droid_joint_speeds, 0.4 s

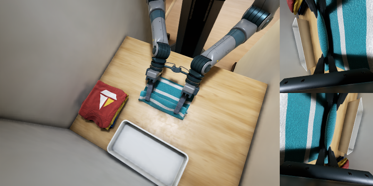R joints -5 3 -21 97 -25 -50 -52, 573 -147 30, 74 -7 -67, 67 -10 74, 12. L joints 4 3 -34 90 -16 -48 -58, 599 18 30, 72 -16 -67, -66 10 -74, 13. Torso joints 920. Camera 789 -23 812, -27 -21 -94, -31 94 -12

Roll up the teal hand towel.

[-0.02, 0.00, -0.01, 0.02, -0.01, -0.01, 0.00, 0.79, -0.02, 0.01, 0.00, 0.02, 0.01, 0.01, 0.00, 0.82, 0.000]
